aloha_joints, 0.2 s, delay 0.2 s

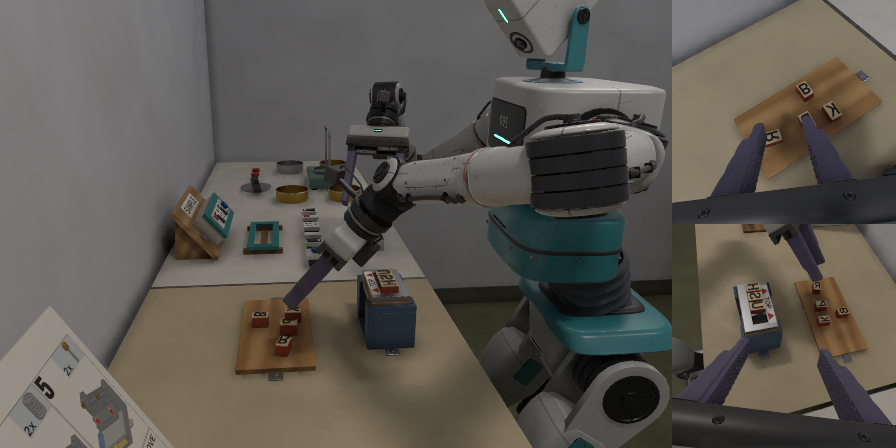R joints 44 34 -25 129 -99 95 -6, 389 -59 206, 17 65 -74, 97 -26 0, 86. L joints 104 58 -115 125 -126 51 62, 515 180 114, 59 -22 -78, -35 -94 0, 46. Torso joints 314. Base. Camera 456 997 505, 0 -95 -31, -100 0 0
[1.815, 1.007, -2.008, 2.182, -2.202, 0.891, 1.082, 0.36, 0.763, 0.595, -0.432, 2.256, -1.728, 1.666, -0.100, 0.67, 0.314, 0.000, 0.000, 0.000]

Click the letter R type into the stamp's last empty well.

[1.683, 0.923, -2.005, 2.078, -2.378, 0.940, 1.308, 0.36, 0.768, 0.594, -0.429, 2.255, -1.724, 1.668, -0.098, 0.67, 0.313, 0.000, 0.000, 0.000]
